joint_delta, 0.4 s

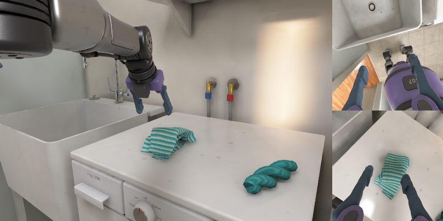R joints 97 69 -101 95 -91 51 6, 592 -400 124, 54 20 -82, 36 -93 0, 70. L joints 116 30 -91 112 -64 93 -97, 374 93 252, 0 0 -100, 0 -100 0, 100. Torso joints 219. Camera 107 -800 273, 78 58 -24, 59 -81 -2

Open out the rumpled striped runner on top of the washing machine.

R465471470445535439430480 L499500500500499499500500
